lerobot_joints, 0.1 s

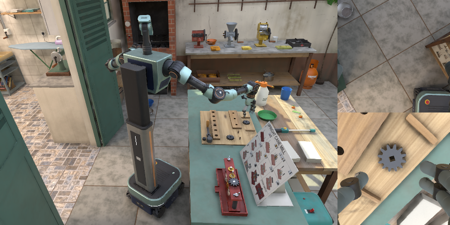R joints 24 52 58 46 -92 -7, 457 -643 102, 0 -1 -100, 96 -29 0, 65, tips 0 -41 146, 12 40 147, -12 40 147. L joints 14 62 102 -119 83 -79, 540 488 254, 44 0 -90, 0 -100 0, 126, tips 0 75 145, 12 -74 147, -12 -74 147. Torso joints 823. Base. Camera -1127 -1081 1100, 67 52 -53, 59 -80 -4
{"right_j1.pos": 23.7, "right_j2.pos": 51.9, "right_j3.pos": 58.1, "right_j4.pos": 45.9, "right_j5.pos": -92.2, "right_j6.pos": -7.5, "right_grip.pos": 51, "right_thumb_x.pos": 0.0, "right_thumb_y.pos": -41.3, "right_thumb_z.pos": 145.9, "right_index_x.pos": 11.5, "right_index_y.pos": 40.3, "right_index_z.pos": 146.9, "right_middle_x.pos": -11.5, "right_middle_y.pos": 40.5, "right_middle_z.pos": 146.6, "left_j1.pos": 13.5, "left_j2.pos": 62.3, "left_j3.pos": 102.2, "left_j4.pos": -119.5, "left_j5.pos": 83.2, "left_j6.pos": -79.2, "left_grip.pos": 100, "left_thumb_x.pos": 0.0, "left_thumb_y.pos": 75.1, "left_thumb_z.pos": 145.4, "left_index_x.pos": 11.5, "left_index_y.pos": -74.1, "left_index_z.pos": 146.5, "left_middle_x.pos": -11.5, "left_middle_y.pos": -74.1, "left_middle_z.pos": 146.5, "t1.pos": 823.2, "forward.pos": 0.0, "left.pos": 0.0, "turn_left.pos": 0.0}

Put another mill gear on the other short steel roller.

{"right_j1.pos": 22.9, "right_j2.pos": 50.1, "right_j3.pos": 55.4, "right_j4.pos": 44.7, "right_j5.pos": -88.9, "right_j6.pos": -8.3, "right_grip.pos": 52, "right_thumb_x.pos": 0.0, "right_thumb_y.pos": -41.5, "right_thumb_z.pos": 146.0, "right_index_x.pos": 11.5, "right_index_y.pos": 40.6, "right_index_z.pos": 147.0, "right_middle_x.pos": -11.5, "right_middle_y.pos": 41.0, "right_middle_z.pos": 146.6, "left_j1.pos": 13.7, "left_j2.pos": 62.0, "left_j3.pos": 102.1, "left_j4.pos": -119.6, "left_j5.pos": 83.4, "left_j6.pos": -79.2, "left_grip.pos": 100, "left_thumb_x.pos": 0.0, "left_thumb_y.pos": 75.1, "left_thumb_z.pos": 145.4, "left_index_x.pos": 11.5, "left_index_y.pos": -74.1, "left_index_z.pos": 146.5, "left_middle_x.pos": -11.5, "left_middle_y.pos": -74.1, "left_middle_z.pos": 146.5, "t1.pos": 823.1, "forward.pos": -0.2, "left.pos": 0.0, "turn_left.pos": 0.0}
